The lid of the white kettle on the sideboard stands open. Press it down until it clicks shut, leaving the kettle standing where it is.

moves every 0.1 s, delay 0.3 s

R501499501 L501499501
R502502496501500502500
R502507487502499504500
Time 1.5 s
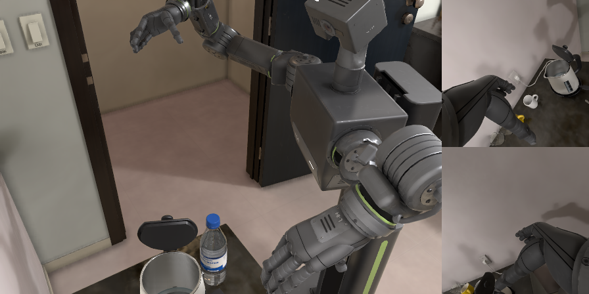C538 R462594467512535407401501487080t513490603i518589604m503590605r489590602l476588586e498634560 L524614331500600500599500516081t513510603i518411604m503410605r489410602l476412586e614597355

R503514474504498509500
R503521461505497512500
R504526451507496516500
R505530445507495518500
R506531442508495519500
R507532441508495519500
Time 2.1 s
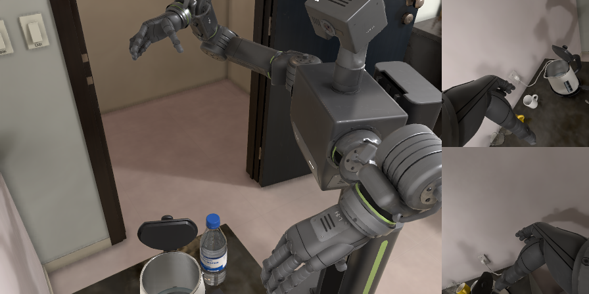C538 R462597461511539409401494486080t513490603i518589604m503590605r489590602l476588586e496634557 L524614332500600500599500516081t513510603i518411604m503410605r489410602l476412586e614597355

R508532441508496519500
R509533441508496519500
R509533441508496519500
R509533441508495519500
R509533441508495519500
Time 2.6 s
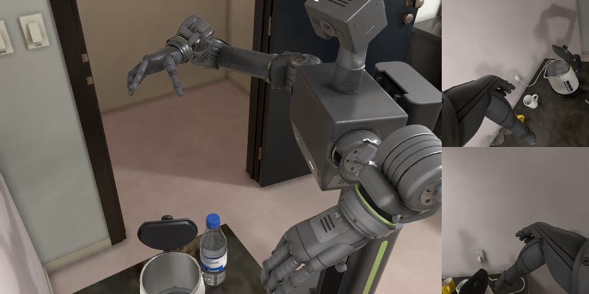C538 R464612435504552415408469477080t513490603i518589604m503590605r489590602l476588586e486638540 L524614331500600500599500516081t513510603i518411604m503410605r489410602l476412586e614597355

R509533442508496519500
R509533444508496519500
R509532446507496518500
R508529452506496516500
R507523461505497513500
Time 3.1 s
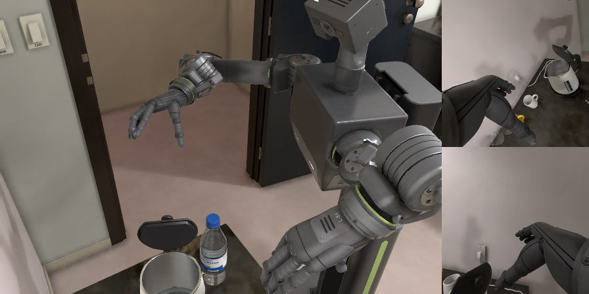C538 R467624413496560420419452467080t513490603i518589604m503590605r489590602l476588586e481642525 L524614331500600500599500516081t513510603i518411604m503410605r489410602l476412586e614597355

R505516475504498509500
R503508487
hold
hold
hold
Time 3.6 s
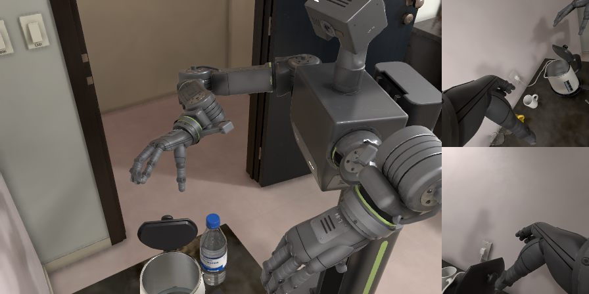C538 R470636394486565426433438458080t513490603i518589604m503590605r489590602l476588586e480645508 L524614331500600500599500516081t513510603i518411604m503410605r489410602l476412586e614597355

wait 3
R501499503
hold
hold
R502499502
hold
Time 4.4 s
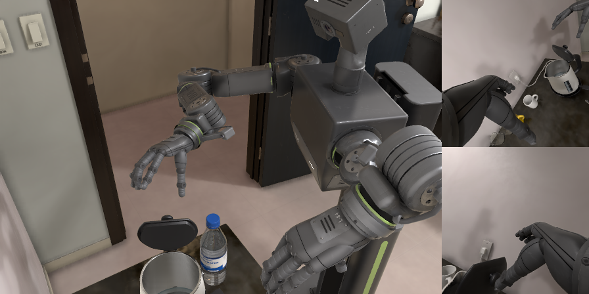C538 R470636393486566426434438458080t513490603i518589604m503590605r489590602l476588586e480645507 L524614331500600500599500516081t513510603i518411604m503410605r489410602l476412586e614597355

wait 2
R501502494
R502505485502499501500
R503509473503498502500
R504510465504497503500
R505512460505496503500
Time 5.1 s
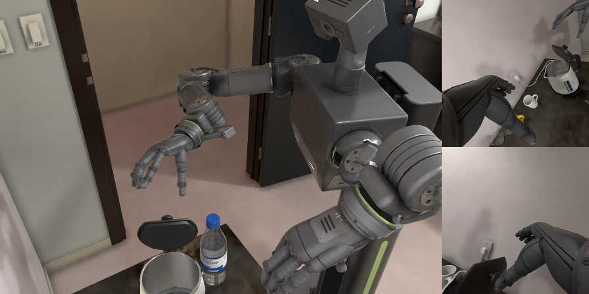C538 R470636393486566426434438458080t513490603i518589604m503590605r489590602l476588586e480645507 L524614331500600500599500516081t513510603i518411604m503410605r489410602l476412586e614597355

R506513458506496504500
R507514457506496504500e507481462
R508515458506496504500e509473462
R508518460507496504500e511470462
R507521463507495505500e512480465
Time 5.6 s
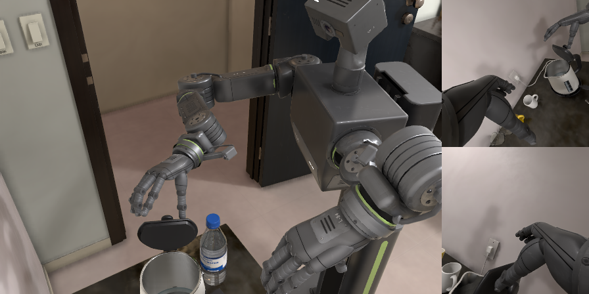C538 R471642378487570430438439451080t513490603i518589604m503590605r489590602l476588586e482642492 L524614331500600500599500516081t513510603i518411604m503410605r489410602l476412586e614597355

R506526468507495505500
R506529474507495505500
R505528482506496504500
R504523490505497503500e506509486
R502515496503498502500e504510491
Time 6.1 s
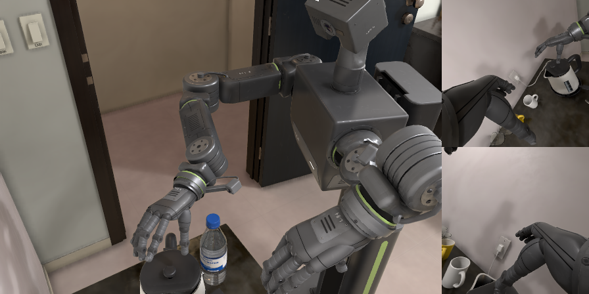C538 R474649363486575435444440442080t513490603i518589604m503590605r489590602l476588586e486635481 L525614331500600500599500516081t513510603i518411604m503410605r489410602l476412586e614596355

hold
hold
hold
hold
R502500501
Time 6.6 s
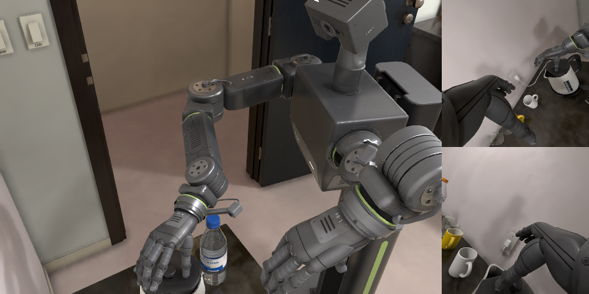C538 R474658358486579440449442436080t513490603i518589604m503590605r489590602l476588586e488638476 L524614331500600500599500516081t513510603i518411604m503410605r489410602l476412586e614597355

R501503501
R501505501
R501506502
R501507502
R501507502
R501509501
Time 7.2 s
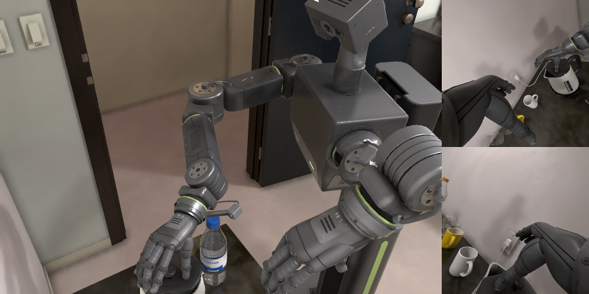C538 R475660358486579440450442436080t513490603i518589604m503590605r489590602l476588586e488639476 L524614331500600500599500516081t513510603i518411604m503410605r489410602l476412586e614597355

R501510500
R500512499t500496499
R500513499t500495498
R499514499t499494498
R499515498t497492497
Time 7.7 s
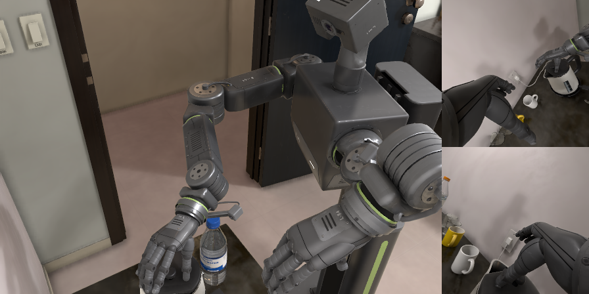C538 R475661359487579440449443435080t513494605i518589604m503590605r489590602l476588586e488640476 L525614332500600500599500516081t513510603i518411604m503410605r489410602l476412586e614597355

R498500499499500501500t496490496
R497499498499500501500t493488496
Rt492486495
Rt491488495
Rt491490496 L501498504
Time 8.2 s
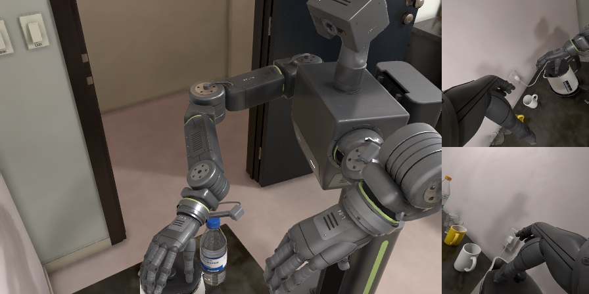C538 R475662359487580441449444435080t518494605i518589604m503590605r489590602l476588586e488639475 L525614331500600500599500516081t513510603i518411604m503410605r489410602l476412586e614597355

R500501503t490491496
R500498502498501501500t490493496
R500490502496502500500
R500476505493504498500
R502459512489506496500t497500500e494490511
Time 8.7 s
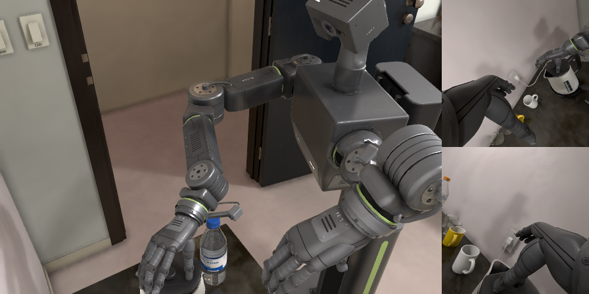C538 R475661359487579441449443435080t514487602i518589604m503590605r489590602l476588586e488639476 L525614332500600500599500516081t513510603i518411604m503410605r489410602l476412586e614597355

R505447520486508494500t504506503e492479518
R508443529485509494500t506507504e491466524
R509448532486508494500e492464526
R509459530489507495500e494470524
R506472523493504496500e497477517
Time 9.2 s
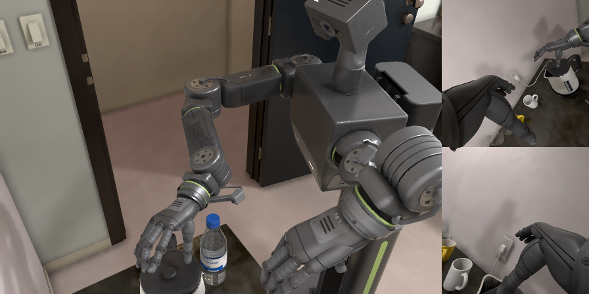C538 R476646363486571431441438449080t510486602i518589604m503590605r489590602l476588586e486635481 L524614331500600500599500516081t513510603i518411604m503410605r489410602l476412586e614597355

R504485514496502498500
hold
hold
hold
hold
